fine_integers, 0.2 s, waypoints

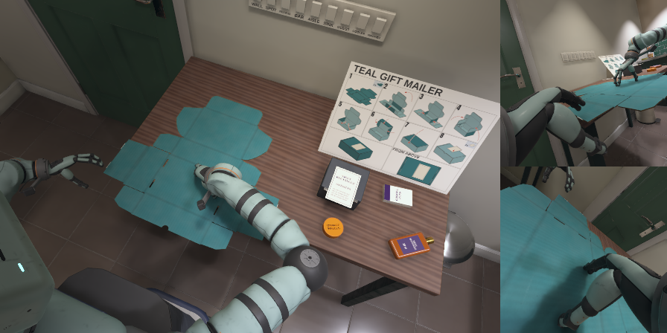R 530 -50 813, 2 2 -100, 51 86 3, 81, tips 12 -9 102, 18 88 105, 3 90 105. L 423 286 822, 14 -70 -70, -84 29 -46, 70, tips 12 2 105, 18 -81 106, 4 -81 106. Base. Camera 176 -320 1686, 46 17 -87, 37 -93 2
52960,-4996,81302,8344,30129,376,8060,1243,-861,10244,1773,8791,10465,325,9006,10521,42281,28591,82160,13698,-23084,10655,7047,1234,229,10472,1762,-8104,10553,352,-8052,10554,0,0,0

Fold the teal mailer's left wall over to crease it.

52738,-5112,80079,8246,30336,-35,7026,947,-582,10341,1785,8896,10429,718,7936,10810,42040,30331,79095,13698,-23099,10584,7021,1245,229,10475,1757,-8123,10528,352,-8073,10472,-13,1,1
